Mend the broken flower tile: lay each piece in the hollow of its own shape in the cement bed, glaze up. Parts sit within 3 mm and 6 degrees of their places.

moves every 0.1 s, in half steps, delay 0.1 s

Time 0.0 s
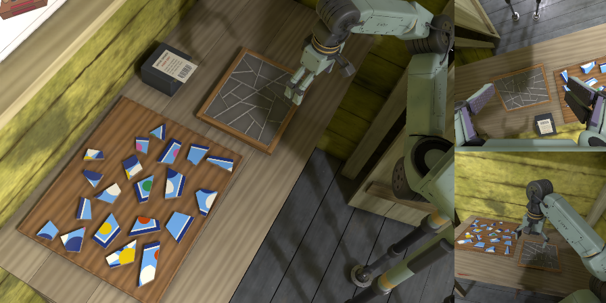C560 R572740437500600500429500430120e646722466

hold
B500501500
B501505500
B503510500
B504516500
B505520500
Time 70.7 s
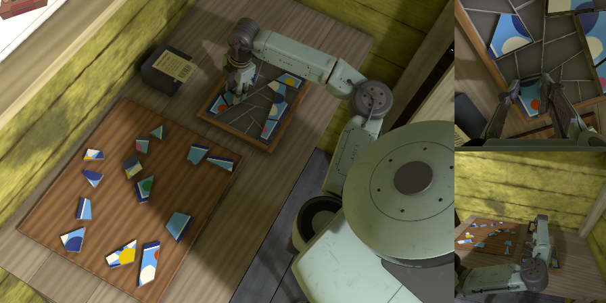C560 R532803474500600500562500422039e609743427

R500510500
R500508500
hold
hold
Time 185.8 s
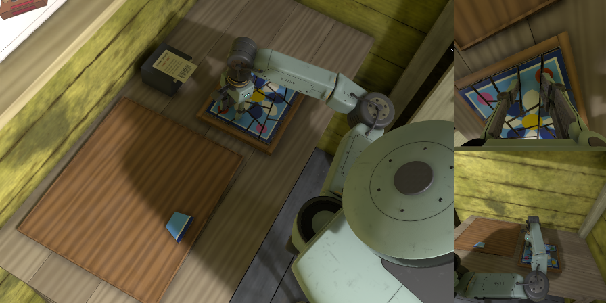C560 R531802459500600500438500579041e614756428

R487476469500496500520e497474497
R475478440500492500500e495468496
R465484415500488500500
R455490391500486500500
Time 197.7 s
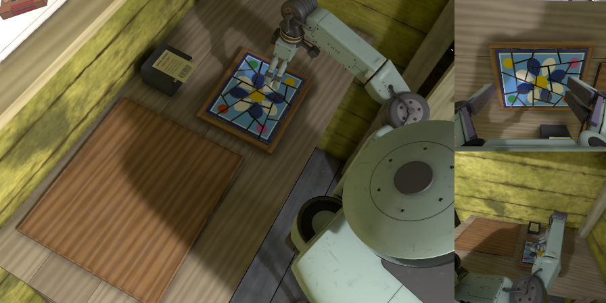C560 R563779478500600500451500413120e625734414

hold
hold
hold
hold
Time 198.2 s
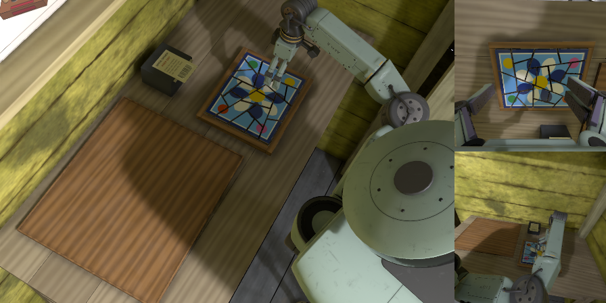C560 R563779478500600500451500413120e625734414

done
